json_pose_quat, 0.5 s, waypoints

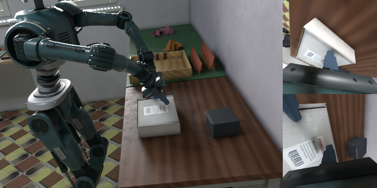R 538 -52 96, 53 5 -85, 84 9 53, 0. L 478 47 74, 16 -49 -86, 85 51 -14, 0. Base. Camera 611 -1213 747, -14 88 -46, 99 10 -12
{"right": {"position": [0.538, -0.052, 0.096], "rotation": [0.186, 0.641, 0.716, 0.203], "gripper": 0.000}, "left": {"position": [0.478, 0.047, 0.074], "rotation": [0.193, 0.458, 0.848, -0.187], "gripper": 0.000}, "base": [0.000, 0.000, 0.000]}

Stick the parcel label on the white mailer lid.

{"right": {"position": [0.541, -0.050, 0.082]}, "left": {"position": [0.477, 0.047, 0.066], "rotation": [0.188, 0.458, 0.849, -0.185]}}
